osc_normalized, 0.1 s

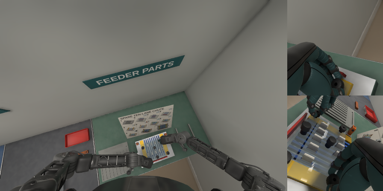R 165 -171 59, 0 0 -100, -16 99 0, 16, tips 15 31 124, 24 62 125, 6 63 125, -10 42 57. L 16 -22 59, 2 1 -100, 34 94 1, 16, tips 16 -31 124, 23 -62 125, 6 -62 125, -10 -42 57. Base. Head 0 69. Camera 216 0 992, 36 0 -93, 0 -100 0

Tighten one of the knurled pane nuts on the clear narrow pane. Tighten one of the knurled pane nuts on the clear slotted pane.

[0.000, 0.004, 0.000, 0.005, 0.001, -0.283, 0.97, 0.000, 0.000, 0.000, 0.000, 0.000, 0.000, 0.000, 0.000, 0.000, 0.000, 0.000, 0.000, 0.000, -0.003, -0.003, 0.005, 0.006, -0.285, 0.98, 0.000, 0.000, 0.000, 0.000, 0.000, 0.000, 0.000, 0.000, 0.000, 0.000, 0.000, 0.000, 0.000, 0.000, 0.000, 0.000, 0.000]
